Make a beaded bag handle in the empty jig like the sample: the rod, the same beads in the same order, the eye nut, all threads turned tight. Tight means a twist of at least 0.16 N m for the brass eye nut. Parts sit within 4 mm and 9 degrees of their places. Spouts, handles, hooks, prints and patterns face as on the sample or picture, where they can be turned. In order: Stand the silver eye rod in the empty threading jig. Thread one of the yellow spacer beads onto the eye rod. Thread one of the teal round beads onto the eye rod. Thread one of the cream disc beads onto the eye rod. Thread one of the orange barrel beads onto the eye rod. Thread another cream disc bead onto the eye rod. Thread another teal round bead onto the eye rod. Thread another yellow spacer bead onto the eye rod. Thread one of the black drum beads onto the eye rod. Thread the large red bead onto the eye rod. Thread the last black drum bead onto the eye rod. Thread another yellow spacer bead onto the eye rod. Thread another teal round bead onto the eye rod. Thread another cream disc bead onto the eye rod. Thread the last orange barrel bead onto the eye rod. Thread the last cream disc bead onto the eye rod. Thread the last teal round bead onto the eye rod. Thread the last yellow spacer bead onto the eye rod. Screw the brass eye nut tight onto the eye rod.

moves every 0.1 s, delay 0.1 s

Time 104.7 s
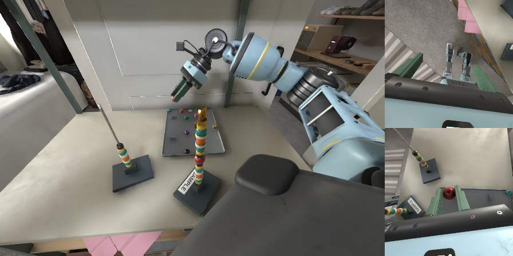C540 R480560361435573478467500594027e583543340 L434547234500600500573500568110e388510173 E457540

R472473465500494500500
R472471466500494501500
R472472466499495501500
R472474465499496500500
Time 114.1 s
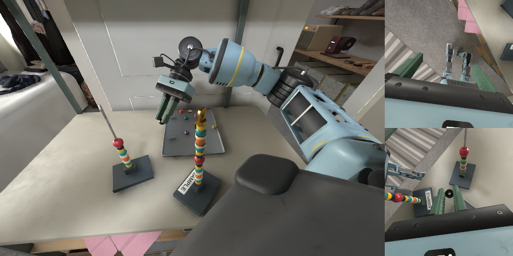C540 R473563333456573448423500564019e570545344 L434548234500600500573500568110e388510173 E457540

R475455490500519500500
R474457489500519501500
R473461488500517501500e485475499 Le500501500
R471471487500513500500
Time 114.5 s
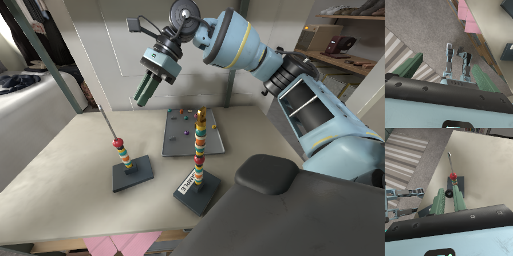C540 R462544328443573462443499582019e566536344 L434548234500600500573500568110e388510174 E457540

R468482485499509500500
R472494487
R480500491500502500500
R491501496
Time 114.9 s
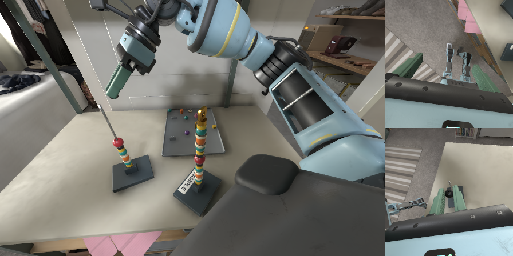C540 R450537322440573468453500588019e556529343 L434547234500600500573500568110e389510174 E457540

R498500498
hold
hold
R495500499
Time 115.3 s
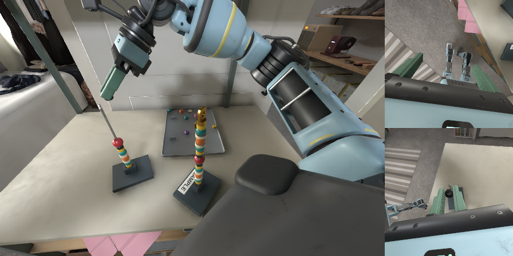C540 R449537322440573468453500588019e554528343 L434547234500600500573500568110e388510173 E457540

R490500497
R487501495
R488502495
R492505496
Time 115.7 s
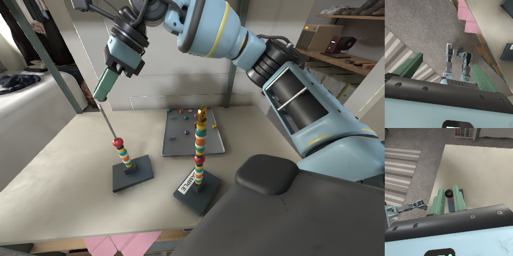C540 R444538320440573468453500588019e549528343 L434547234500600500573500568110e388510173 E457540

R496507497
R499507498
R499508499
R499511500
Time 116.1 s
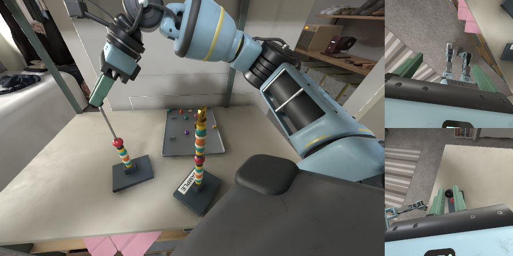C540 R443541319440573468453500588019e549529343 L434547234500600500573500568110e388510173 E457540

R500515500
R501523500e506508502
R500532500e507512503
R500539500e508518503
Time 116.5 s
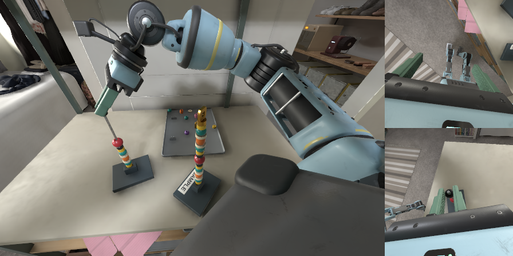C540 R443548319440573468453500588019e550532344 L434548234500600500573500568110e388510173 E457540

R501542500e508520503
R501535500e506515502
R500526500e503510501
R500517500
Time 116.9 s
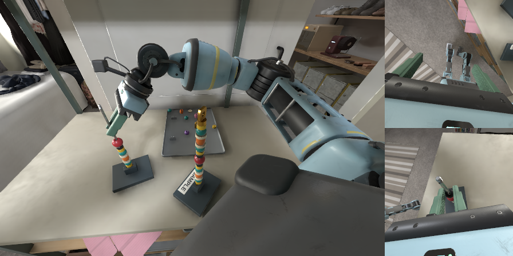C540 R443564319440573468453500588019e552539345 L434547234500600500573500568110e388510173 E457540

R500511500500500500513
R500507500
hold
hold
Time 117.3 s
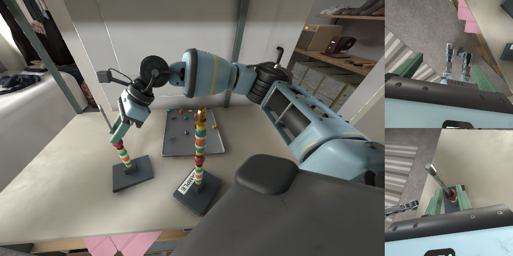C540 R443569319440573468453500588032e553541345 L434548234500600500573500568110e388510173 E457540

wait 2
R507499503
R515499508
R526499514
R535501520
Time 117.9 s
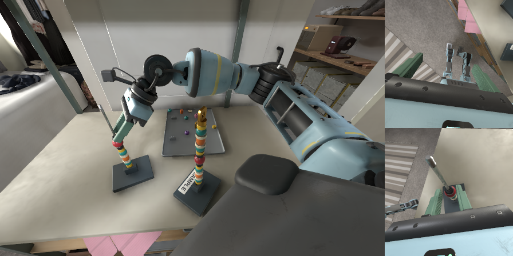C540 R446569321440573468453500588032e556542345 L434548234500600500573500568110e388510173 E457540

R539506527500501500500
R540512530500502500500
R539515532500502500500
R538516532500502500500e535504491
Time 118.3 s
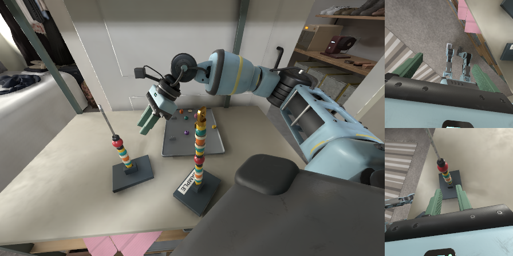C540 R461571331439573469455500589032e572545344 L434548234500600500573499568110e388510173 E457540

R538516532
R539515532500502500500
R539515532500502500500
R538516532500502499500
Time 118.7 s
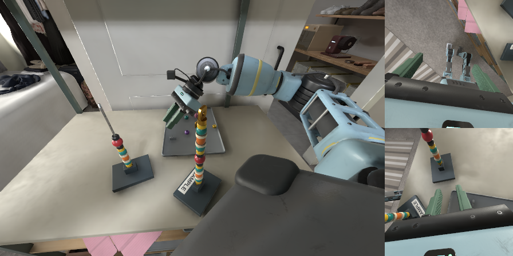C540 R478577345438573471457500590032e587547339 L434547234500600500573499568110e389509173 E457540

R539516533500502499500
R539515532500502500500
R538516532500502500500
R538516532501502500500
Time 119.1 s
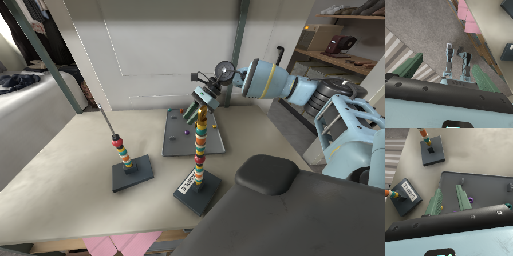C540 R495584359437573472460500592032e597548334 L434547234500600500573499568110e389509173 E457540

R539516533501502499500
R538515532500502499500
R538516532500502500500e504497498
R537517531500502500500e501499499
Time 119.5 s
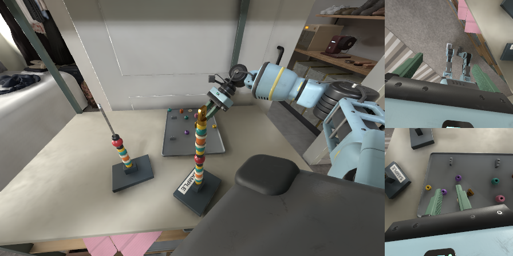C540 R513591375436573475463500593032e601549331 L434547234500600500573500568110e388509173 E457540

R529520525500502500500
R519525516
R510522508
R504518503
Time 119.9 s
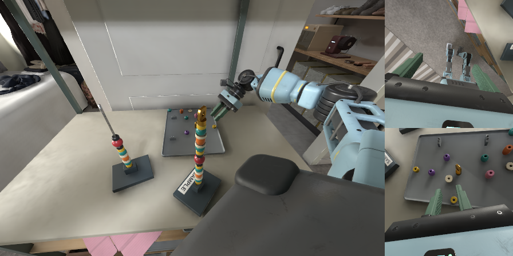C540 R524600384436573476465500594032e600550332 L434547234500600500573500568110e388510173 E457540

R501510501
hold
R500500500
hold
R500501500
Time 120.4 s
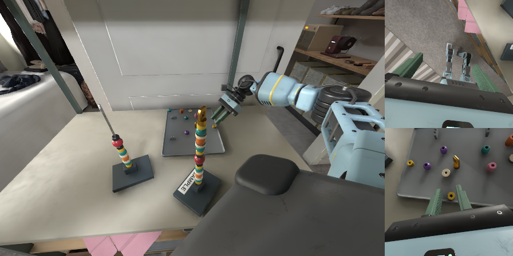C540 R525604385436573476465500594032e600552332 L434547234500600500573500568110e388510173 E457540

R500505500
R500509499
R500514499
R500515500
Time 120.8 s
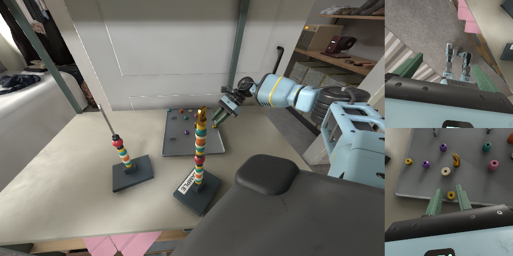C540 R525608385436573476465500594032e599552333 L434547234500600500573500568110e388510173 E457540

R500514500
R500509500
R500505500
hold
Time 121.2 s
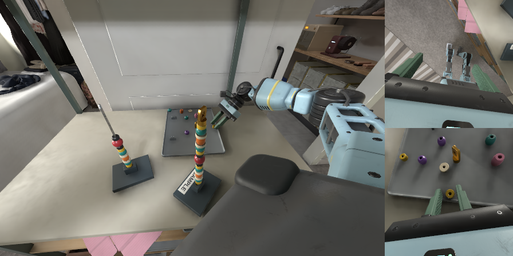C540 R525612385436573476465500594032e599553333 L434547234500600500573500568110e388510173 E457540

hold
R500500500500501500483
hold
hold
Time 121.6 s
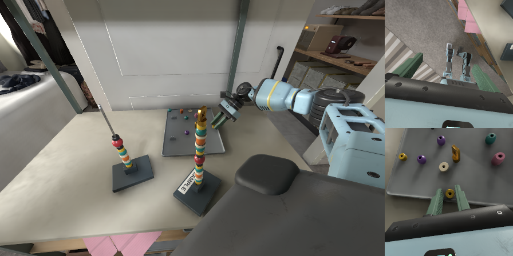C540 R525612385436573476465500594019e599554333 L434547234500600500573500568110e388510173 E457540

hold
hold
R500500500500500500495
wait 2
R500492500
R500483500
R497471498
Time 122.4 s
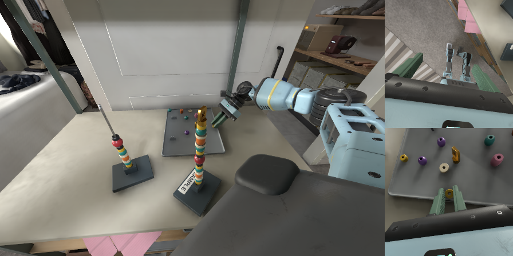C540 R525610385436573476466500594019e599553333 L434547234500600500573500568110e388510173 E457540

R492462494500499500500
R484461487
R475464480500498500500
R469466475500498500500
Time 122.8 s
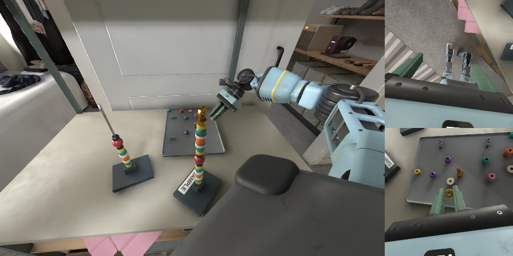C540 R518593380436573476464500593019e601549331 L434547234500600500573500568110e388510173 E457540

R467468473500498500500
R466469472500498500500
R466469472500498501500e492492506
R466469472499498501500
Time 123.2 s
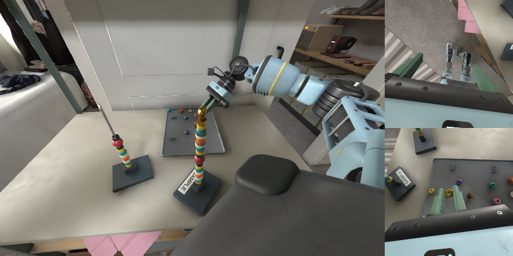C540 R506581369437573474462500592018e600548332 L434547234500600500573500568110e388510173 E457540

R466469473499498500500
R466470473500498500500
R466469473500498500500
R466469473500498500500
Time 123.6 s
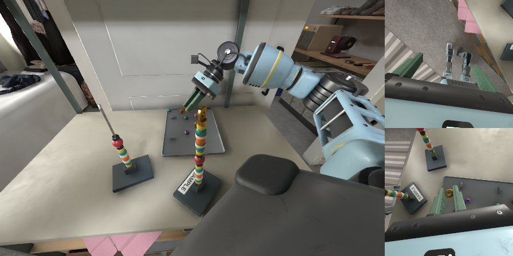C540 R490566356438573472459500591019e592544337 L434547234500600500573500568110e388510173 E457540

R466469472500498501500
R466469472500498501500
R466469473500498500500e470484510
R466468473500498500500
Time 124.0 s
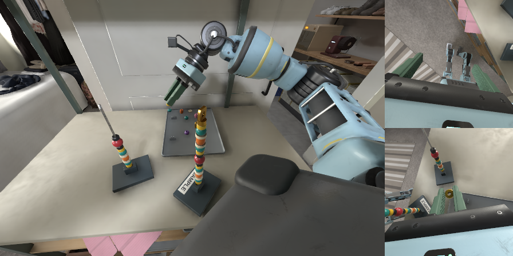C540 R477554345438573471457499590019e583542340 L434547234500600500573500568110e388510173 E457540

R467469473499498500500
R466471472499498501500
R465474472500498501500
R465481472e466483501
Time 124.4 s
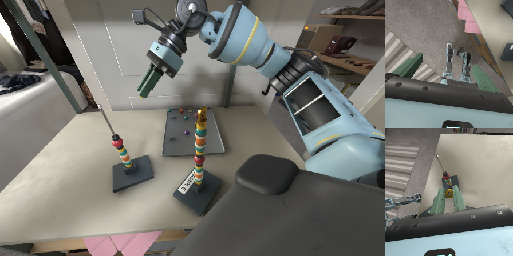C540 R463541333439573468454500589019e569534343 L434547234500600500573500568110e388510173 E457540

R467489474
R475496480
R483500486
R492501494
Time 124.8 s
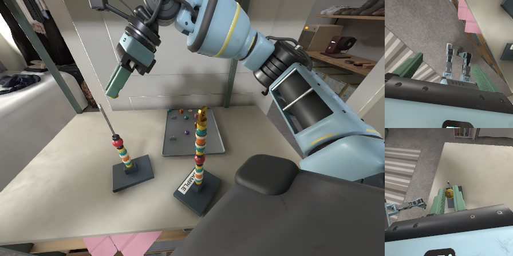C540 R450537323439573468453500588018e556529343 L434547234500600500573500568110e389510174 E457540

R498501498
hold
hold
R496500499
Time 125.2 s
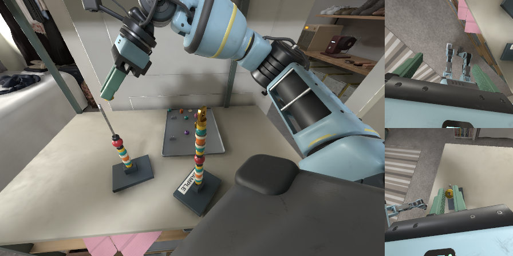C540 R449538321439573468453500588018e554529343 L434547234500600500573500568110e388510173 E457540

R491500496
R487501494
R487502494
R491504496
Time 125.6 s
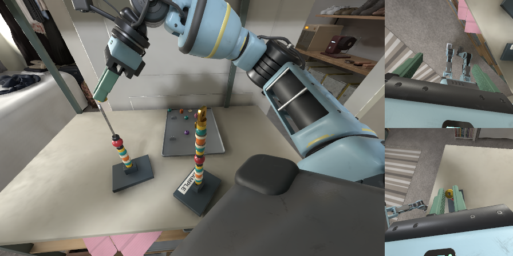C540 R445538320439573468453500588018e551528343 L434547234500600500573500568110e388510173 E457540

R496506498
R499508499
R499509499
R499513499
